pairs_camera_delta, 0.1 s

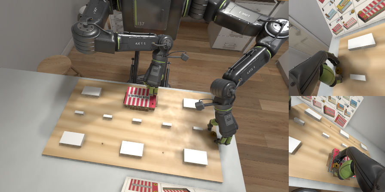R 53 -27 704, -1 54 84, -36 79 -50, 14, tips 15 32 124, 23 59 124, 7 64 125, -10 43 55, -22 42 51. L 300 166 622, -2 54 84, -38 -78 49, 40, tips 15 -19 124, 24 -74 125, 6 -74 125, -10 -40 66, -22 -39 60. Base. Camera 636, 2 -54 -84

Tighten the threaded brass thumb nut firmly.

R: position x=+0 y=+0 z=+0 rotation rx=+0.1 ry=+0.0 rz=+0.0 grip=-14 thumb thumb_x=+1 thumb_y=+28 thumb_z=-12 index index_x=-2 index_y=-11 index_z=-4 middle middle_x=-1 middle_y=-15 middle_z=-6 ring ring_x=+0 ring_y=+0 ring_z=+0 little little_x=+0 little_y=+0 little_z=+0 | L: position x=+0 y=+0 z=+0 index index_x=+0 index_y=+0 index_z=+0 middle middle_x=+0 middle_y=+0 middle_z=+0 ring ring_x=+0 ring_y=+0 ring_z=+0 little little_x=+0 little_y=+0 little_z=+0 | base forward=+0 left=+0 turn_left=+0.0
